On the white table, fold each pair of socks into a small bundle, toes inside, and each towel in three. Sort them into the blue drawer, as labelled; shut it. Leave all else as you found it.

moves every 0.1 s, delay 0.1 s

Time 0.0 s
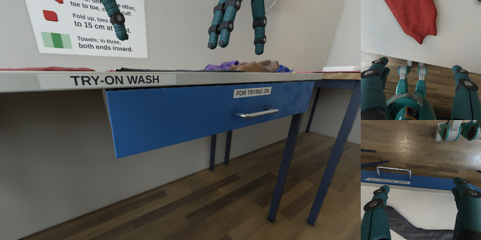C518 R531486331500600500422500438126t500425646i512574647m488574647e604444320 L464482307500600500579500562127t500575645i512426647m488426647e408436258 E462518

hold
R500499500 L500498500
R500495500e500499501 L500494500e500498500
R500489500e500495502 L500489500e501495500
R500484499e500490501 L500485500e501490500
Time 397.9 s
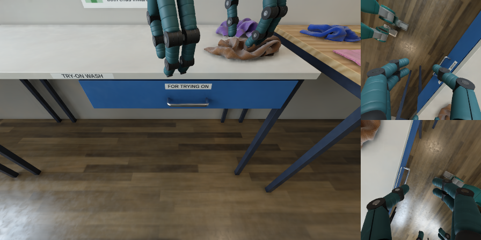C546 R536523337500600500543500410048t500467645i512531647m488533646e591462290 L498524310500600500457500590048t500533646i512468646m488468647e428454292 E500546

B564479501
B566478500
B567478500
B567478501
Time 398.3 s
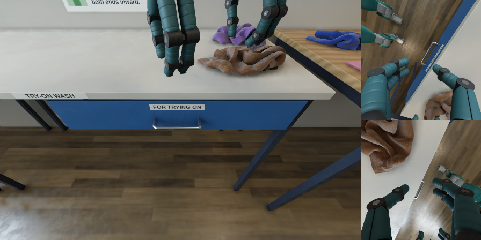C546 R536523337500600500543500410048t500467645i512531647m488533646e591462290 L498524310500600500457500590048t500533646i512468646m488468647e428454292 E500546

B566478501
B564479501
B561480500
B557481500
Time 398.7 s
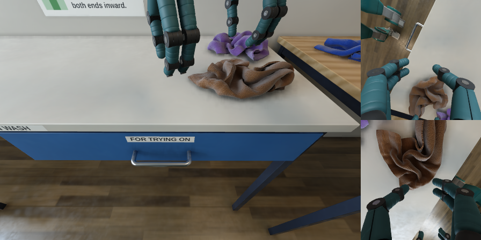C546 R536523337500600500543500410048t500467645i512531647m488533646e591461289 L498524310500600500457500590048t500533646i512468646m488468647e428454292 E500546

B552483500
B546485501
B540487501
B534488500
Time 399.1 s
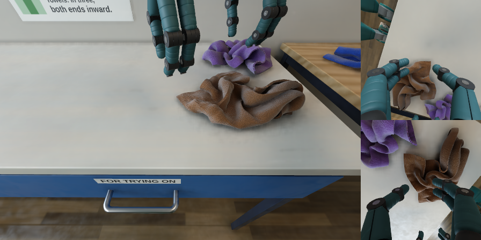C546 R536523337500600500543500410048t500467645i512531647m488533646e591461288 L498524310500600500457500590048t500533646i512468646m488468647e427454290 E500546

B527491500
B519494500
B511496500
hold
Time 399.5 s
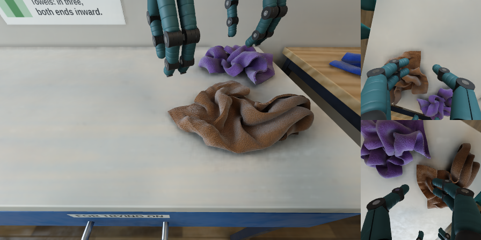C546 R536523337500600500543500410048t500467645i512531647m488533646e590461286 L498524310500600500457500590048t500533646i512468646m488468647e427454288 E500546

hold
hold
hold
hold
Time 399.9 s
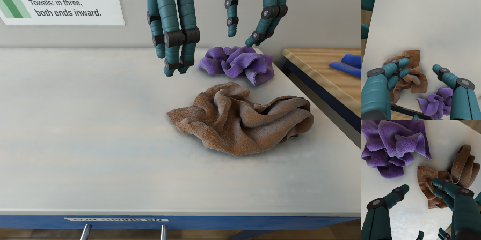C546 R536523337500600500543500410048t500467645i512531647m488533646e590462287 L498524310500600500457500590048t500533646i512468646m488468647e427454289 E500546

hold
hold
hold
E493494
E481482
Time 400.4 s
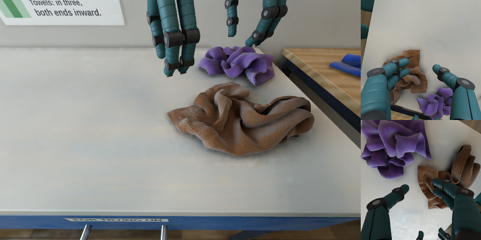C546 R536523337500600500543500410048t500467645i512531647m488533646e590462287 L498524310500600500457500590048t500533646i512468646m488468647e427454289 E500546

E474474
E479479
hold
hold
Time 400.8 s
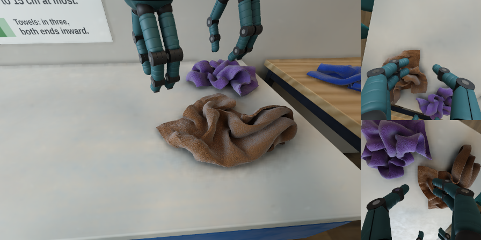C541 R526524339500600500551500414048t500467645i512531647m488533646e585463293 L491526309500600500449500586048t500533646i512468646m488468647e422456281 E495541

hold
hold
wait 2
R499507500500502500500t500504500i500496500m500496500 L504507498t500496500i500504500m500505500
R499515499500503500500t500505500m500495500 L508514496t500496499i500502499m500503499
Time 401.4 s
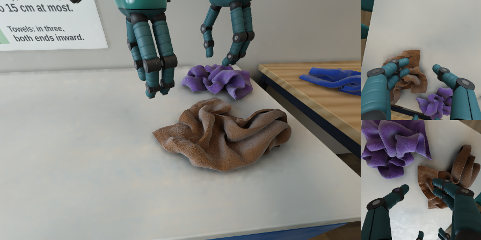C540 R525526339500600500551500414047t500467645i512531647m488532646e584464294 L491527308500600500449500586047t500532646i512469646m488469647e422457280 E494540

R499522499500504500500i500496500 L510521494t500488497i500509498m500509498
R499525499500505500500i500497500m500498500 L511523495t500497500i500502500m500502500
R499528499500506500500t500507498i500493498m500495499 L509526495500501500500t500491498i500507499m500508499
R499530499500507500500t500501500i500499500m500499500 L507528496t500504501i500499501m500499501
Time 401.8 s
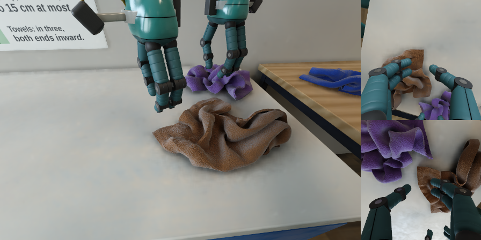C540 R525535339500600500545500411039t500472645i512527647m488528646e583470294 L494536306500600500449500586035t500525644i512474646m488474646e426463281 E494540

R499529500500505500500t500499500i500501500 L504527498t500503501i500499501
R500526500 L501525499
R500522500 L499521500
R500518501 L500517500m500499500
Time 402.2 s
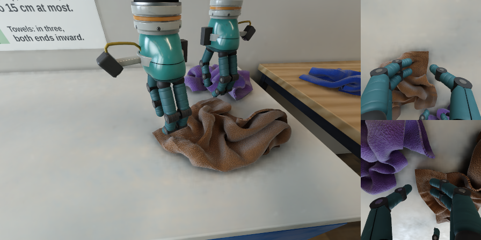C540 R525547338500600500540500408037t500472645i512526647m488527646e582476293 L496547305500600500449500586037t500527645i512473646m488474647e427469281 E494540

R500511500 L500509500
L500503500
hold
hold
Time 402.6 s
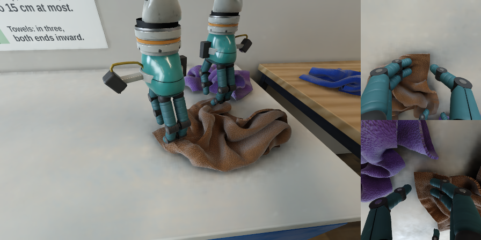C540 R525550339500600500540500409038t500472645i512527647m488527646e582478293 L496550305500600500449500586038t500528645i512473647m488473647e428470281 E494540

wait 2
R500502501 L499501500
R499503501500501501500 L499503500
R499505501 L499504500
R499504501 L500503501
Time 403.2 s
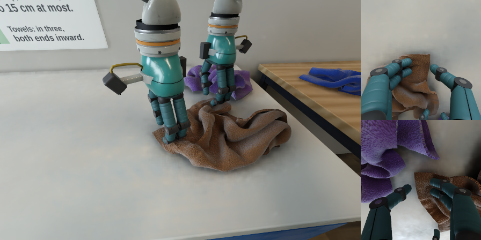C540 R525551339500600500540500408038t500472645i512527647m488527646e581479293 L496551305500600500449500586038t500528645i512473647m488473647e428471281 E494540

R500503501
hold
hold
hold
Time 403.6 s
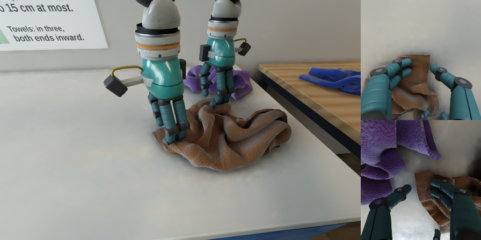C540 R524553339499600500540500408038t500472645i512527647m488527646e581479293 L496552306500600500449500586038t500528645i512473647m488473647e428471281 E494540

hold
hold
R500500499
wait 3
L500501500
R500502500 L500502500
R499503500 L500503500
